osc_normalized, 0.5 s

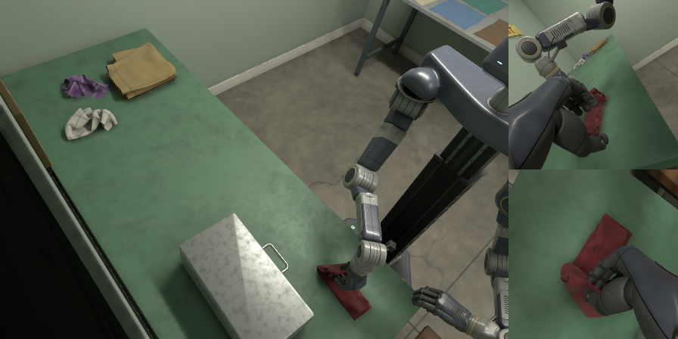R 457 55 869, -6 -61 -79, 8 79 -61, 3, tips 16 40 122, 21 59 125, 4 59 124, -12 55 122, -27 57 109. L 330 275 923, 10 -46 -88, -18 86 -47, 45, tips 15 -17 124, 21 -77 125, 4 -77 125, -13 -77 121, -28 -79 109. Base. Camera 1059 201 2041, -39 -45 -80, -83 55 10

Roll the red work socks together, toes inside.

[-0.038, -0.210, 0.079, 0.038, -0.001, -0.252, 1.00, 0.000, 0.000, 0.000, 0.000, 0.000, 0.000, 0.000, 0.000, 0.000, 0.000, 0.000, 0.000, 0.000, 0.000, 0.000, 0.000, 0.000, 0.000, 0.000, 0.000, 0.000, 0.06, 0.000, 0.000, 0.000, 0.000, 0.000, 0.000, 0.000, 0.000, 0.000, 0.000, 0.000, 0.000, 0.000, 0.000, 0.000, 0.000, 0.000, 0.000]
